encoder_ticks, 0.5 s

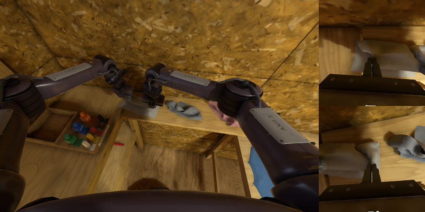R joints 78 4 -91 62 -72 -24 159, 591 33 1056, 30 2 -95, -22 -97 -8, 2. L joints 83 31 -98 64 -62 -1 107, 652 187 1060, 23 -14 -96, -29 -95 7, 2. Torso joints 930. Base. Head 0 52. Camera 134 2 1634, 62 0 -79, 0 -100 0
2940,2088,1008,2758,1231,1780,3852,2,2997,2400,937,2774,1347,2034,3262,2,930,0,0,2048,2048,2635

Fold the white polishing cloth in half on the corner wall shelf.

2907,2074,1005,2767,1225,1761,3895,0,2983,2430,908,2828,1370,2023,3272,0,930,0,0,2048,2047,2635
